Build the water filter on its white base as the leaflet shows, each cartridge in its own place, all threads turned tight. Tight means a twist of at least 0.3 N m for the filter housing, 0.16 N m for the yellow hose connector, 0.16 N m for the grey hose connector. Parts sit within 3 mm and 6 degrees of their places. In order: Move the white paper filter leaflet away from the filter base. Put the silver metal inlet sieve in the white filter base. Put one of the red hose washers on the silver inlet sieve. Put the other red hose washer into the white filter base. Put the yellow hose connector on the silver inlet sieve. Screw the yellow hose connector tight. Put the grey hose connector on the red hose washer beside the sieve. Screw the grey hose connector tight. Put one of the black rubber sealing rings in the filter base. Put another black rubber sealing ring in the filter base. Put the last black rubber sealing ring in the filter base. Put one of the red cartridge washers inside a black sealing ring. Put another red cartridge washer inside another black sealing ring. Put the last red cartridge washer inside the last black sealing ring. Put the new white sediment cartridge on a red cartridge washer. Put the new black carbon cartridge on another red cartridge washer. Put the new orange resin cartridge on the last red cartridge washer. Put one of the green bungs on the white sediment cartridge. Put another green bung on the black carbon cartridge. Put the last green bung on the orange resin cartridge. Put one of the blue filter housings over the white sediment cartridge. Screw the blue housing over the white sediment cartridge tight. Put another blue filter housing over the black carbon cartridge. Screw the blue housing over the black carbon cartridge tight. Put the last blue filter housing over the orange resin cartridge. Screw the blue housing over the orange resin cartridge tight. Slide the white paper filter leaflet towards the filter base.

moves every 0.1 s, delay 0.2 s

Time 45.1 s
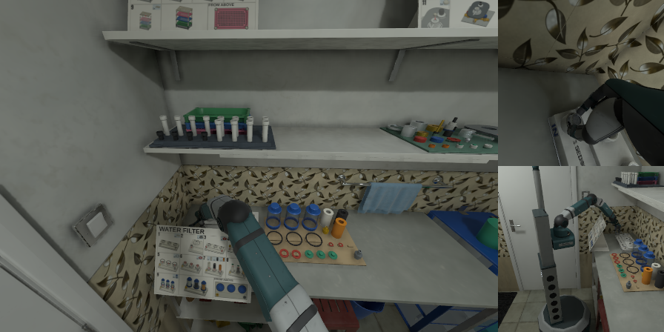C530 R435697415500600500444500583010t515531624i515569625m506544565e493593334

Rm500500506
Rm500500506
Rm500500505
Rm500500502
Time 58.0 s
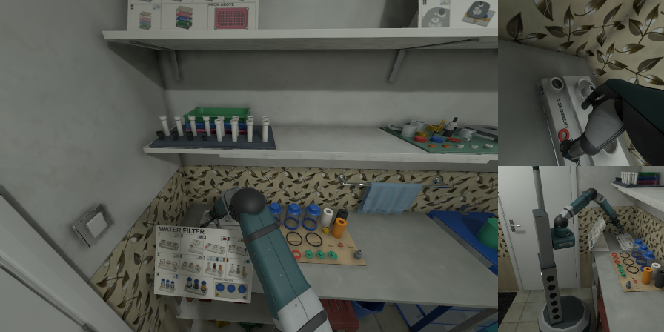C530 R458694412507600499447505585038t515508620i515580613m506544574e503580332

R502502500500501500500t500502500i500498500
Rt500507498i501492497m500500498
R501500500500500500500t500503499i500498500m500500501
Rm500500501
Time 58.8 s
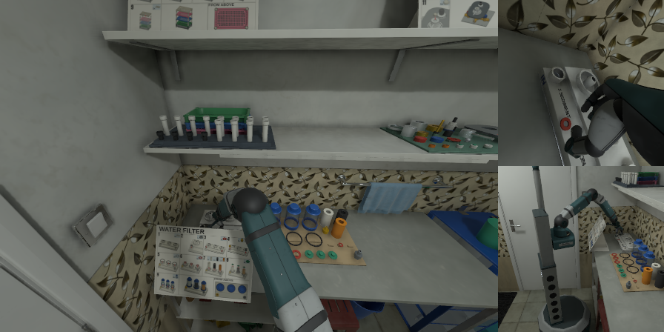C530 R461696412508600498448505585017t517524606i517568607m506544574e504581333

R500512499505495499500i499504501m500500501
R500511499505495499500
R501513499503496499500
R501515500
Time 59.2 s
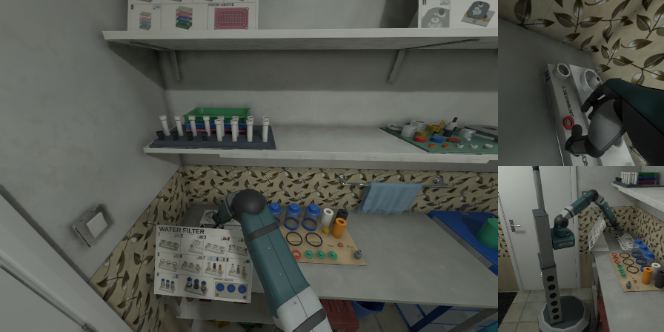C530 R461701412509599505443501582016t517525606i517569608m506543574e504583334

R500513501501499500500
R500508500
R500504499500500500500
hold
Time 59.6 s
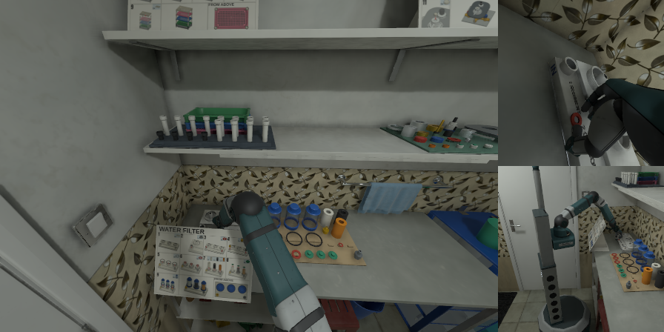C530 R461706412510599507441500580016t517525606i517569608m506544574e503586336

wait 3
R500500500
R500501500
hold
Rt501505500i501495500
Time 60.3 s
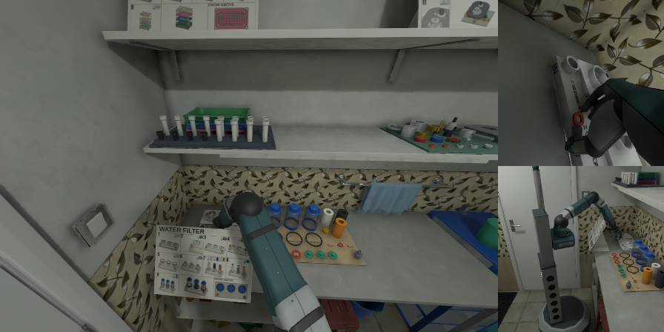C530 R461707412510599507441500580016t517525606i517569608m506544574e502587336

hold
Ri501495500
Ri500495500
Ri500498500
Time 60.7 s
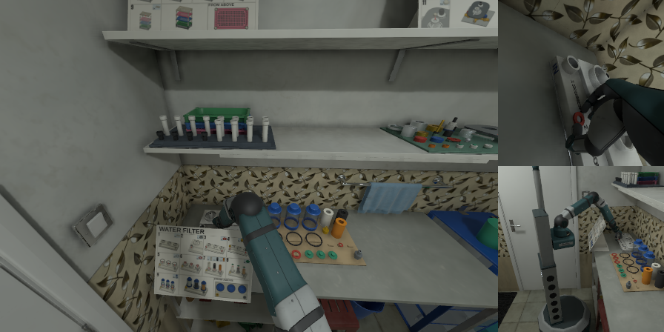C530 R461707412510599507441500580011t517528606i518566608m506543574e502587336

Rt500499499i500499499
Rt500501499i501498498m500500497
hold
R501501500t500503499i500496499m500500497
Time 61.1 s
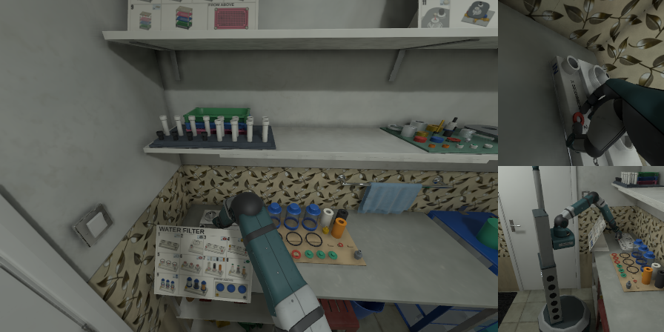C530 R461707412510599507441500580010t517528606i518563607m506543574e502587336

Rm500500497
R500500500m500500497
Rm500500497
R500501500m500500497
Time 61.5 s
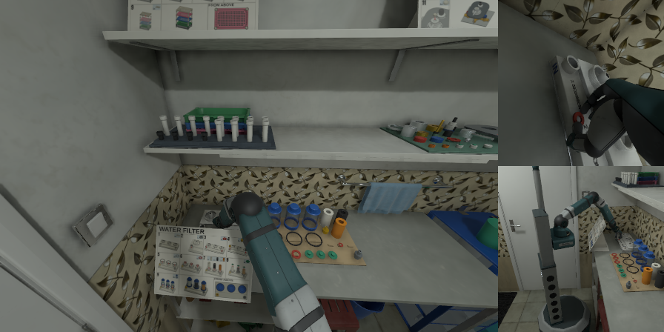C530 R461707412510599507441500580009t517529606i518563607m506544569e502587336

hold
Rm500501498
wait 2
R500494500
R499486500
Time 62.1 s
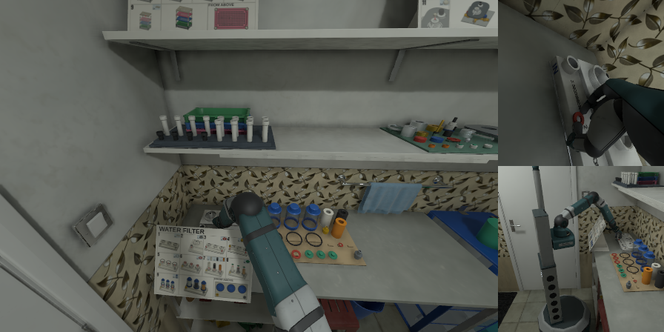C530 R461707412510599507441500580009t517529606i518563608m506544566e502587336

R493483501500499500500
R486484503500498500500
R474484505500497500500
R465484506500495500500
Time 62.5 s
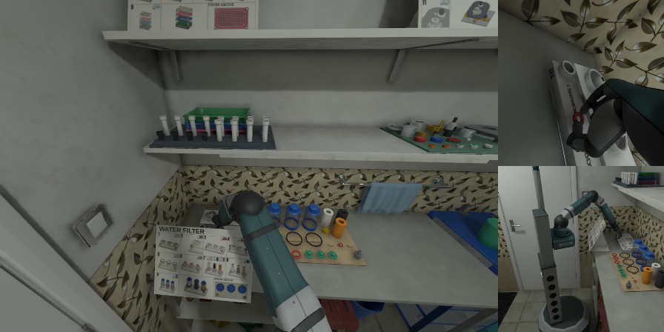C530 R460702412510599507440500580009t518530606i518563608m506545565e502585335

R462484506500495500500
R463485506500495500500
R469488505500496500500
R475493503500497500500
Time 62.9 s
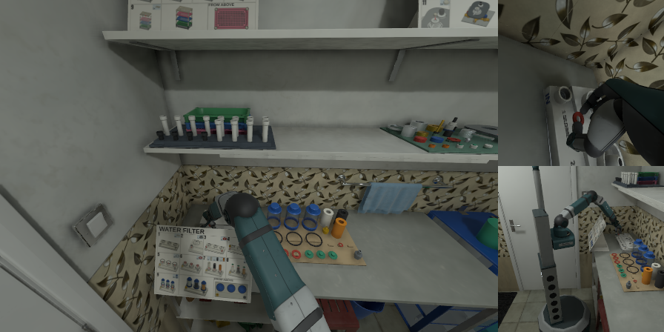C530 R447695414509599508435500576009t518530606i518563608m506545565e498586333

R483499502
R490504501500499501500
hold
R499502500
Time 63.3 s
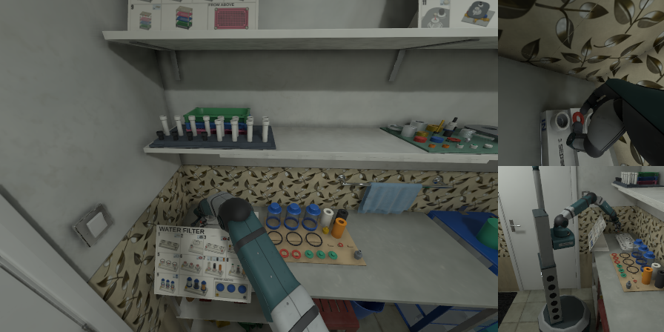C530 R436692416509599508432501573009t518530606i518563608m506545565e494590333

hold
hold
R501506499
R501512499
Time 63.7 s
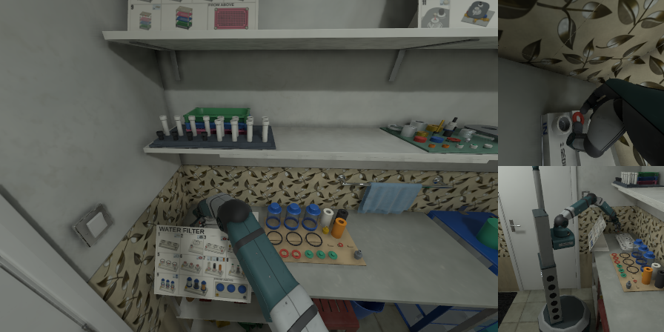C530 R434693416509599508432500573009t518530606i518563608m506545565e493591333

R500514499
R500512500
R500510500
R500508500
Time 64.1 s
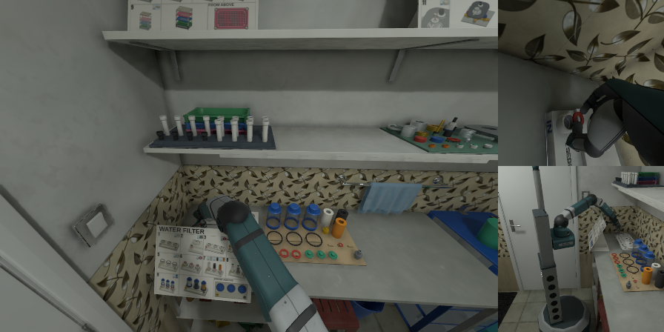C530 R435697416509599508432500573009t518530606i518563608m506545565e493594334

R500506500
R500505500i501497499m500500499
Rt500501500i500499500m500500499
Rt500499500i500501500m500500501
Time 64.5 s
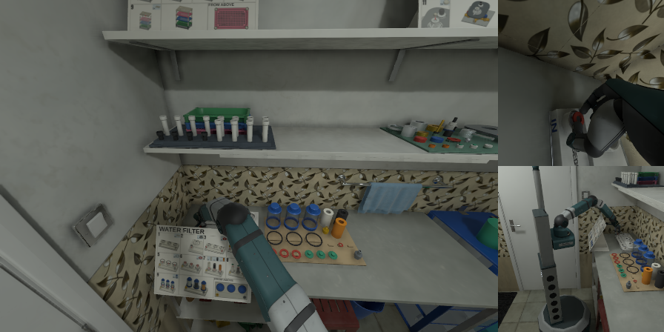C530 R435701416509599508432500573009t518530606i518563608m506545565e492596334

Rt500496501i500503500m500500501
Rt499494501i499505500
Rt499496500i499505500m500499504
Rm500500506
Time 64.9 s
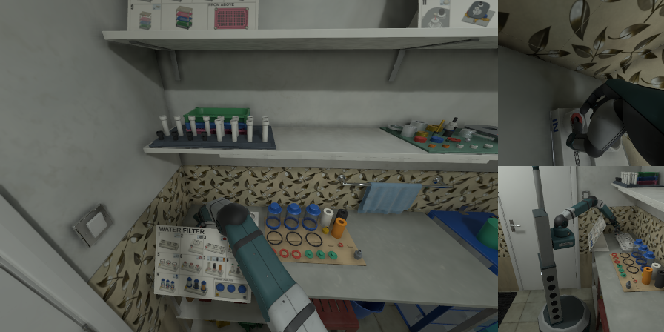C530 R434702416509599508432500573011t518528607i518565608m506545565e492597335

Rt500500499m500500506
Rm500500504
Rm500499503
hold
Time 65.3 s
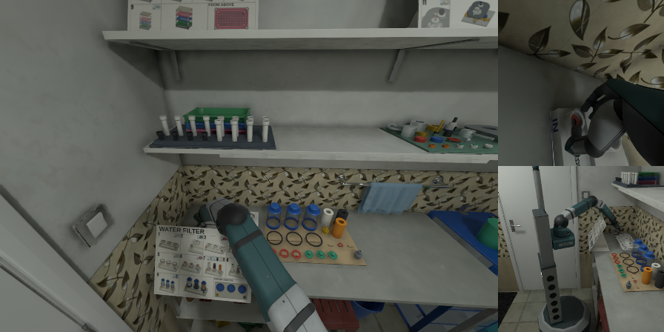C530 R434702416509599508432500573017t517524606i517569608m506544571e492597335

Rm500500501
hold
R501499500
R501495500
R500490500
R500488500
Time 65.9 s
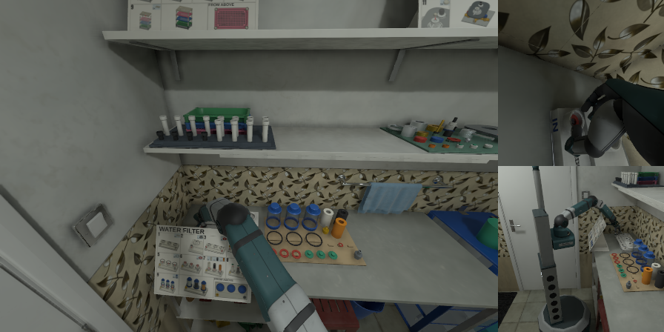C530 R435701416509599508432500573017t517525606i517569608m506543574e492596335

R500489500
R500494500500500500500
hold
hold
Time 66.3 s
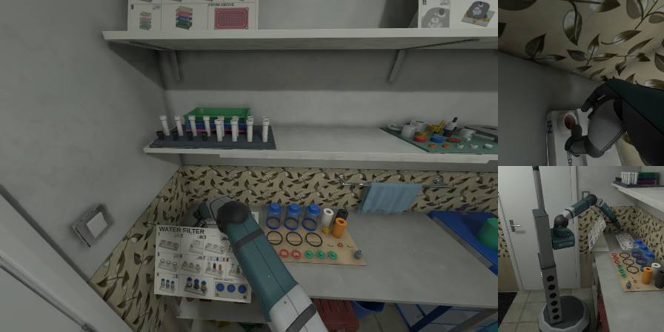C530 R435697416509599508432500573017t517525606i517569608m506543574e493593334

hold
Rt500498504i499503505
Rt501489513i498514514
Rt502476517i498527515
Rt501470512i500530508
Rt500475504
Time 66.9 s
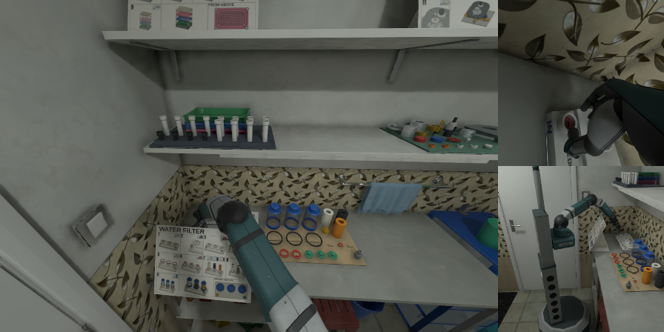C530 R435697416509599508432500573029t518518616i515580620m506543574e493593334

Rt497487499i501508499
Rt497495499
hold
hold
